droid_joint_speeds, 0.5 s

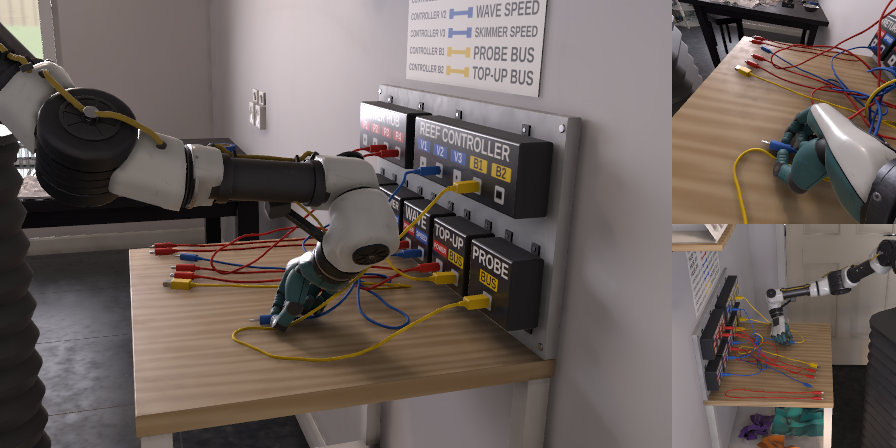R joints 13 49 61 92 -95 -62, 323 -459 -1, -36 32 -88, 65 76 0, 1, tips 17 34 106, 19 56 108, 7 44 70, -10 40 62, -21 40 56. Torso joints 406. Base. Camera -236 -1115 373, 69 67 -26, 70 -72 1

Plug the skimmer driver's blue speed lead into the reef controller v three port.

[-0.02, 0.13, 0.21, 0.14, -0.03, 0.20, 1.00, 0.001, 0.002, -0.001, 0.001, -0.002, -0.001, 0.000, 0.000, -0.009, 0.000, 0.001, -0.006, -0.001, 0.000, -0.004, 0.000, 0.000, 0.000, 0.000]
